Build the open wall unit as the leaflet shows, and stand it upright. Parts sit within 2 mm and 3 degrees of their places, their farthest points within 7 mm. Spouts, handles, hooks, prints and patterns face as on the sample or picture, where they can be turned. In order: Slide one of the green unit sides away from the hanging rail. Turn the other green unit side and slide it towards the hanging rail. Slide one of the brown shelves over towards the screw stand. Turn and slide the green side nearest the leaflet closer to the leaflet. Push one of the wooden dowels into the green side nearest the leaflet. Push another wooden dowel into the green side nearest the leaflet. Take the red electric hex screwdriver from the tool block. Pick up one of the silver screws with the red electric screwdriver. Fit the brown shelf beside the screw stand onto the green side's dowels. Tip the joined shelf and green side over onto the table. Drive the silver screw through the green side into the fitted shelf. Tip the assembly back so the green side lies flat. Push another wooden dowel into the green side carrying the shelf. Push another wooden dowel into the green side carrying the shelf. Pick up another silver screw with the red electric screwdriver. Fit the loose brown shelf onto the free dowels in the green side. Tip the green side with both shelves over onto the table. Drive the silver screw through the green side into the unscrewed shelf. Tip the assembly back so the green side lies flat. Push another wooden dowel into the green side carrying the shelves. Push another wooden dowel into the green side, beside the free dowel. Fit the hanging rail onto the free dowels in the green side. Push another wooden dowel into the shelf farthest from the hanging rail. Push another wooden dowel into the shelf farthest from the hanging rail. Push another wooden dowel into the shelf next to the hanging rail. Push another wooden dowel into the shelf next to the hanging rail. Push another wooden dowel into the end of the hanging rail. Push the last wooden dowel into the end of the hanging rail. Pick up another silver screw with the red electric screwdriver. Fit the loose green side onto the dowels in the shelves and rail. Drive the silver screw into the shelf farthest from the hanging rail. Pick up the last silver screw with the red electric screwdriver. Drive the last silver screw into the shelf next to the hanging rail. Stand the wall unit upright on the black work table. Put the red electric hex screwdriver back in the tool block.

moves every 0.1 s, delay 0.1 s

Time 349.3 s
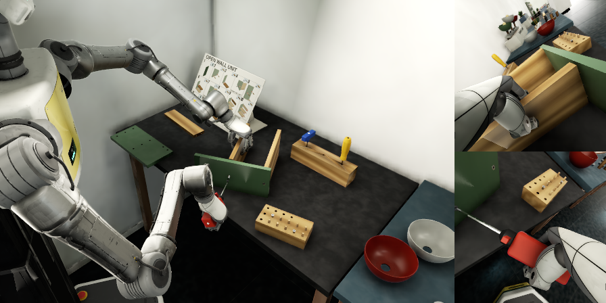C537 R483737465464590525586543471000t517540629i524557631m506549630r489557630e450687375 L512720543505600500405505532010t515469634i525443635m506443635r489443632e410630570

Rt502523492 Lt504463484
R501497506t502523492 Lt504463484
Rt502523492 Lt504463484
Rt502523492 Lt504463484
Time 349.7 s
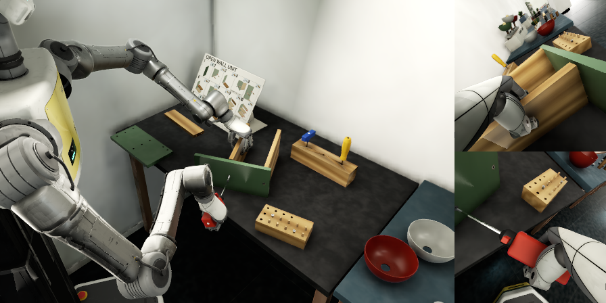C537 R483737465464590525586543471000t517540629i524557631m506549630r489557630e450687375 L512720543505600500405505532010t515469634i525443635m506443635r489443632e410630570

R501497505t502523492 Lt504463484
Rt502523492 Lt504463484
Rt502523492 Lt504463484
Rt502523492 Lt504463484
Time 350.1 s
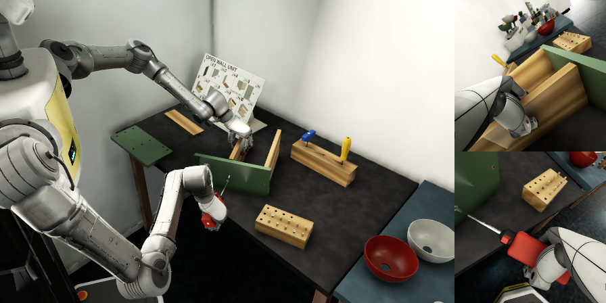C537 R483737465464590525586543471000t517540629i524557631m506549630r489557630e450687375 L512720543505600500405505532010t515469634i525443635m506443635r489443632e410630570

Rt502523492 Lt504463484
Rt502523492 Lt504463484
Rt502523492 Lt504463484
Rt502523492 Lt504463484
